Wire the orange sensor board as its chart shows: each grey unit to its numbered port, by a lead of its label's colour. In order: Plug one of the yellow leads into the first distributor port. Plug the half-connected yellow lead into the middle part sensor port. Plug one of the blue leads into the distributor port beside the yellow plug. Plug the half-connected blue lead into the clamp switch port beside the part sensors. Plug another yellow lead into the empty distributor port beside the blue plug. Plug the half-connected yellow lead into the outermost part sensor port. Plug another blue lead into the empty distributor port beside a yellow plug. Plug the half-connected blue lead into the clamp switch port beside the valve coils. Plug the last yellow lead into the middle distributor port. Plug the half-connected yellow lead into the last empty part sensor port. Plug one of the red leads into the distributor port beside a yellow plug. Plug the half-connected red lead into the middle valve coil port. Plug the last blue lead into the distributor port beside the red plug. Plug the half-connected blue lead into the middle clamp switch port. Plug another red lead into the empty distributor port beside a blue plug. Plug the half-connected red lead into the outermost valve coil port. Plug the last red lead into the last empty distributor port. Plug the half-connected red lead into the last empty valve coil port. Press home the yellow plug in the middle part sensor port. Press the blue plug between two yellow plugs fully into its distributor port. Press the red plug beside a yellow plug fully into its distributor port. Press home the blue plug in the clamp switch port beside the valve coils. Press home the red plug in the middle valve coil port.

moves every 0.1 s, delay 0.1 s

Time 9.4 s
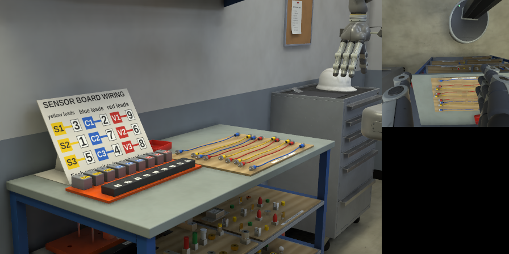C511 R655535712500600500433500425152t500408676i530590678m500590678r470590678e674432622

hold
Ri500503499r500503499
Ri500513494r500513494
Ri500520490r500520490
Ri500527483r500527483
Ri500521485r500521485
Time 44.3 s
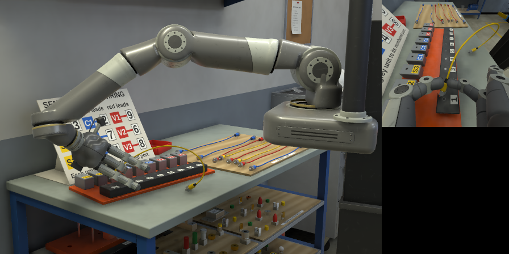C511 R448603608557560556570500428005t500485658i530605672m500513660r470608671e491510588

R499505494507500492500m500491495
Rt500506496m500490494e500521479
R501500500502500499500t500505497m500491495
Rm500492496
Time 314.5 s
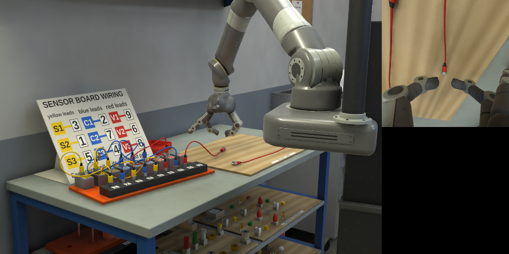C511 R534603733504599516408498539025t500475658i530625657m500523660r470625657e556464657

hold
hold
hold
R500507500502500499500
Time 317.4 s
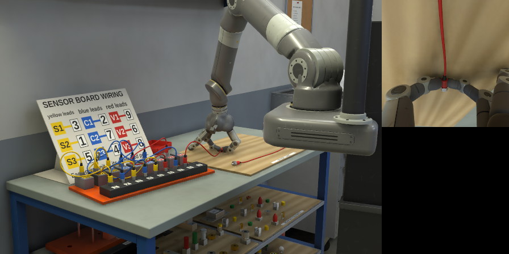C511 R534620734507597525409496541008t500481657i530622659m500513659r470622659e546474660

Rt500509496i500489509m500486493r500492506
R501500499i500489508r500492506
R502497499t500509496i500490508r500492506
R502492499r500492505
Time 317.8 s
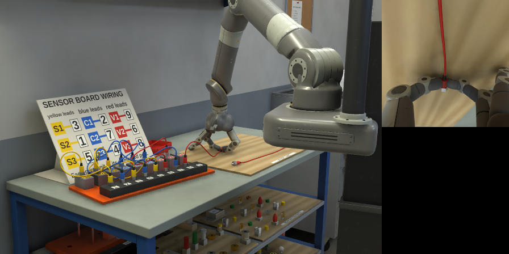C511 R533619734506597525409495542007t500482657i530617663m500512659r470613667e547474660

R501487499i500492506r500492505
R500483499t500508496i500494504m500489494r500493504
R500481500t500505498m500493497r500493504
R500484500t500504498m500494497
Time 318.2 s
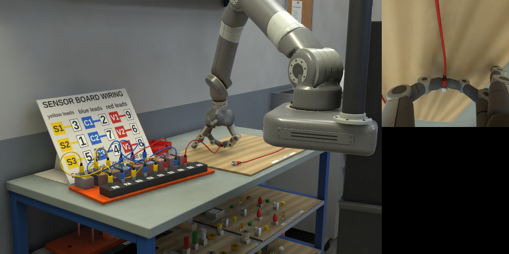C511 R534613733508597525409497541007t500482657i530608670m500512659r470604672e547470658

R500489500i500498501m500494497r500496502
R500494500i500497502r500497501
Ri500497502
Ri500497501r500497501
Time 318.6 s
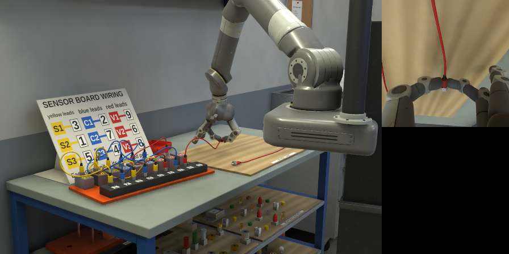C511 R534609733508597525409497542007t500482658i530606672m500512660r470598675e548467655

Ri500499500r500497501
R499500500i500499500
R495498495496501502500i500496502
R488495489491502504500
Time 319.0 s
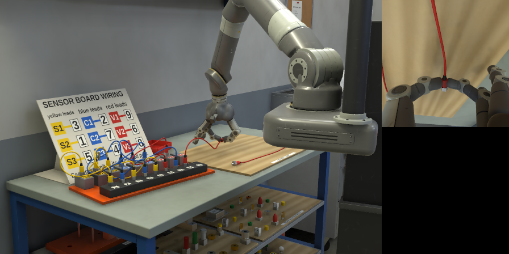C511 R534609733508597524409497542007t500482658i530603673m500512660r470595676e548467655

R481491482485504507500i500495502
R473488475479505510500t500506497m500492496
R466485469474506514500t500507496i500497501m500490495
R462484464470507517500i500497501m500489494
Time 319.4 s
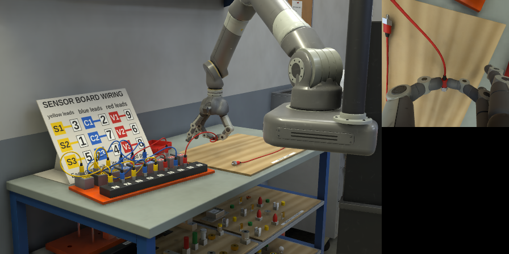C511 R524605724497600499412498548007t500482658i530597675m500512660r470595676e556467659

R460483462468507519500t500508495m500487493
R459481461468507521500t500509495m500486492
R460481460468507522500
R462482460469507522500t500510495m500486492
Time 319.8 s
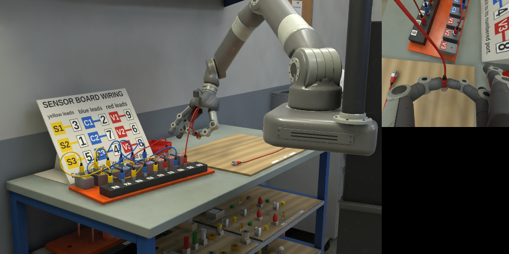C511 R505597706469585458418498557006t500482657i530595676m500512660r470595676e566475668

R465484463473506519500
R467488466479505515500
R472497471486504511500
R479506478492503507500
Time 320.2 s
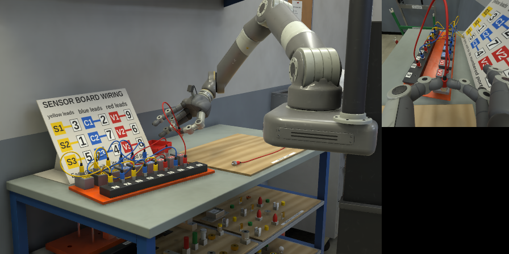C511 R490591690447556436423500564006t500483657i530595676m500512660r470595676e573485676

R488515488496502503500
R496521495498501501500t500508496m500488494
R499519499t500505497i500499501m500492496r500499501
R500514500t500504498m500493498
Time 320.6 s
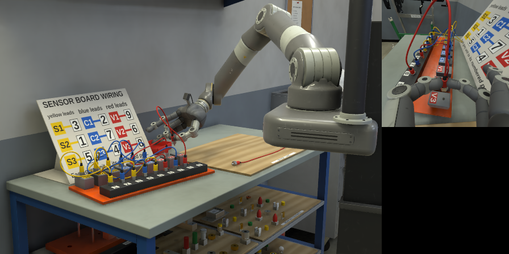C511 R486597685443550434424500565006t500483657i530595676m500512660r470595676e572492678

R500508500m500493497r500499500
R500505500
hold
R500501499
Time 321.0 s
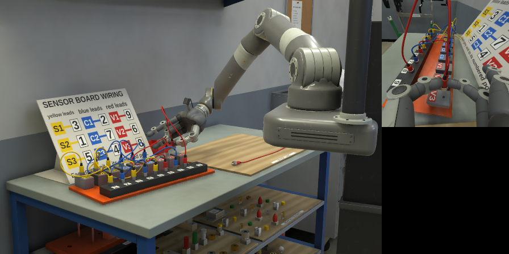C511 R485601685443550435424500566007t500482658i530594677m500513661r470593677e572496679

R500500499
hold
hold
R503504504
R506508506
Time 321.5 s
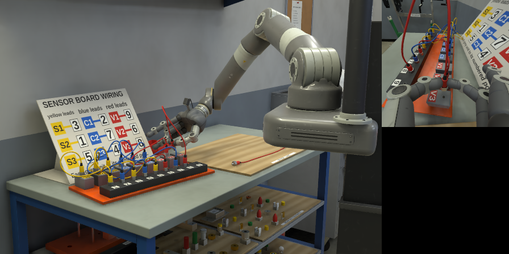C511 R485601685443550435425500566007t500482658i530594677m500513661r470594676e571496679

R505508505
R502505502
R500504501
R500504501
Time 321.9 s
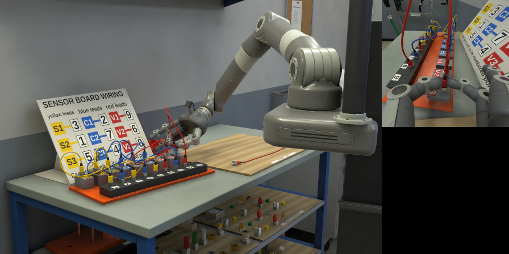C511 R487604687443550435424500566007t500482658i530594677m500513661r470594676e572499680

R502503502
R504502503t500506497i500501499m500491495r500501500
R504502504t500507496m500489494
R504503504t500508496m500488494
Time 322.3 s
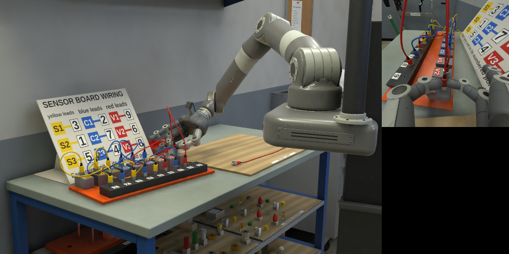C511 R488605688443550435424500566006t500483657i530594677m500512661r470594676e572500681

R504504504t500509496m500487493
R504504504t500510495m500485491
Rm500484491
hold
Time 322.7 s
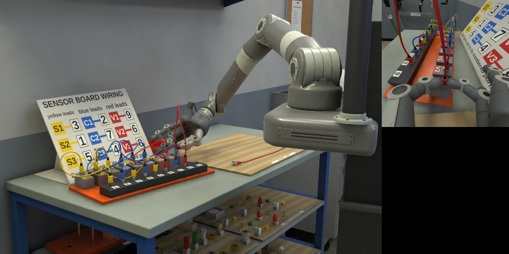C511 R489605689443550434425500566006t500483658i530595676m500512661r470595676e573501681

hold
hold
hold
hold
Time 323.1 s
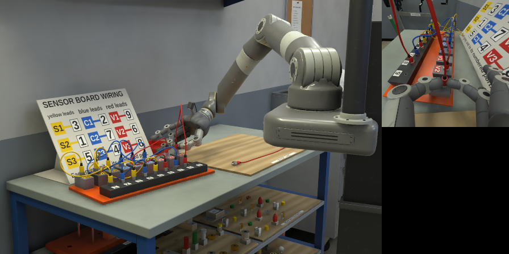C511 R489605689443550434425500566006t500483658i530595676m500512661r470595676e573501681

hold
R500504501
hold
R500506501
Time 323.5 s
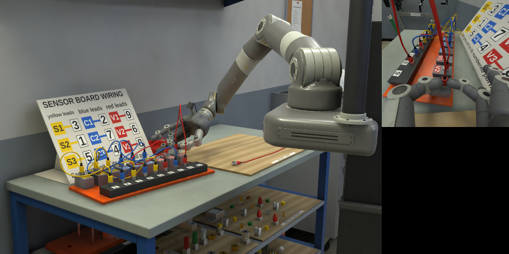C511 R489605689443549434425500566006t500483658i530595676m500512661r470595676e573501681

R500508501
R500509501
R499511500
R499511500
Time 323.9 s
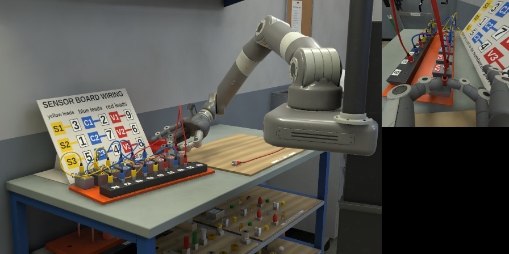C511 R489607689443549434425500566006t500483658i530595676m500512661r470595676e572502681

R499513499
R499514499
hold
hold
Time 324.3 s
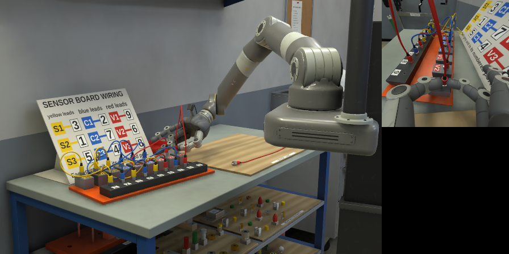C511 R489607689443549435425500566007t500482657i530595676m500512660r470595676e572503681

R499509500
R500504500
R500502500
R500499500
hold
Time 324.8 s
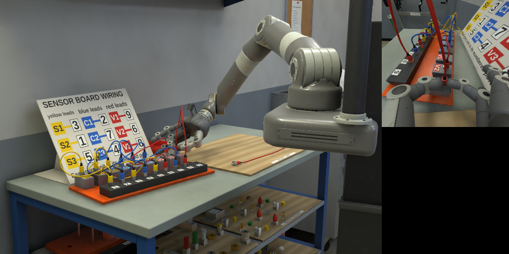C511 R489607689443550435425500566006t500482657i530595676m500512661r470595676e572502681

Rt500508496m500486491
Rt500507496i500499501m500487492r500499500
Rt500504498m500492495
Rt500503498m500494496
Rt500501499i500500499m500498499r500501500
Rt500499500m500501500
Rt500498500i500501499m500502500
